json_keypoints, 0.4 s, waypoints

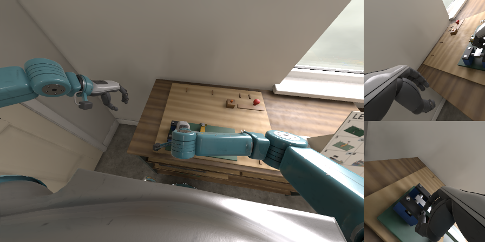R 360 51 76, 0 0 -100, 100 6 0, 6, tips 17 31 107, 18 62 108, 6 44 68. L 411 320 199, 0 0 -100, -94 34 0, 33, tips 15 -23 124, 23 -70 126, 7 -71 126. Base. Camera 130 12 588, 53 9 -85, 17 -99 0
{"right": {"points": [359.7, 50.6, 195.7, 346.7, 50.1, 75.7, 372.8, 51.8, 75.7], "thumb": [17.2, 31.4, 106.7], "index": [17.8, 61.6, 108.2], "middle": [6.4, 43.6, 67.7]}, "left": {"points": [410.6, 320.4, 319.5, 386.0, 329.5, 199.4, 436.1, 311.4, 199.6], "thumb": [15.1, -22.6, 124.4], "index": [23.5, -70.4, 125.7], "middle": [6.7, -71.3, 125.7]}, "base": [0.0, 0.0, 0.000]}

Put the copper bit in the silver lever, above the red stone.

{"right": {"points": [359.6, 50.7, 200.2, 347.1, 50.3, 80.2, 372.3, 51.9, 80.2], "thumb": [17.3, 31.4, 106.8], "index": [17.5, 62.1, 108.3], "middle": [6.4, 42.9, 73.2]}, "left": {"points": [410.7, 320.6, 319.2, 386.1, 329.6, 199.1, 436.0, 311.6, 199.2], "thumb": [15.0, -22.3, 124.4], "index": [23.4, -70.4, 125.7], "middle": [6.6, -71.5, 125.7]}, "base": [0.0, 0.1, 0.000]}
